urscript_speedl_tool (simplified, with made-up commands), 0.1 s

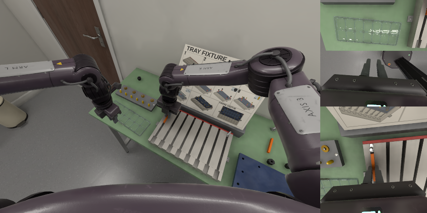R 43 611 381, 0 100 0, 87 0 -50, 8. L -218 533 311, 0 100 0, 82 0 -57, 18. Base. Head 0 54. Camera 669, 0 81 58, 100 0 0

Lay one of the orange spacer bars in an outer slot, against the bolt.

right: speedl(in_tool([0.000, 0.000, 0.016, 0.00, 0.00, 0.00]), a=5)
right: rq_move(255)
left: speedl(in_tool([0.000, 0.000, 0.000, 0.00, 0.00, 0.00]), a=5)
left: rq_move(213)
set_base([0.000, 0.000, 0.00])
set_head([0.00, 0.00])
